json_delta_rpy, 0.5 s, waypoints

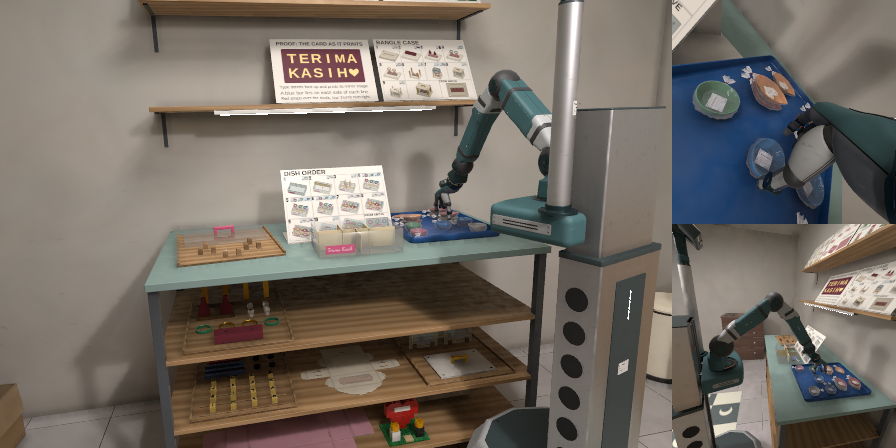R 662 -121 68, -1 -3 -100, 98 -19 0, 50, tips 16 3 125, 15 91 126, 7 44 74. Base. Camera -766 1222 466, 84 -49 -22, -51 -86 -3

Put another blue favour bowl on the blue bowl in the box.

{"arm": {"position": {"x": -0.3, "y": -1.2, "z": -28.4}, "rotation": {"roll": 0.3, "pitch": -0.2, "yaw": -0.6}, "thumb": {"thumb_x": 0.0, "thumb_y": -0.3, "thumb_z": 0.0}, "index": {"index_x": 0.0, "index_y": 0.1, "index_z": 0.0}, "middle": {"middle_x": 0.0, "middle_y": 0.0, "middle_z": 0.1}}}
